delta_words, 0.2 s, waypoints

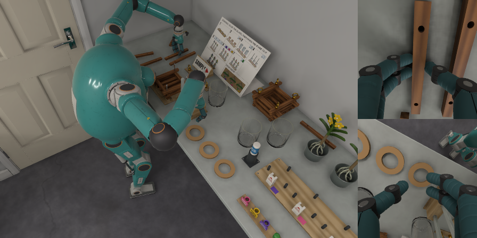R 76 972 796, 0 100 -1, -88 0 47, 25, tips 0 -22 146, 12 21 147, -12 20 146. L 4 1160 1523, 0 100 0, 58 0 -81, 15, tips 0 18 146, 12 -14 147, -12 -14 147. Base. Camera 1178, 1 78 63, 100 -1 0

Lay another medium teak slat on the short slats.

R away 1 tipright 1 close 1t500501500i500500500m500500500 L up 2 tipaway 0 close 14t500479490i500514493m500514493 B500500500
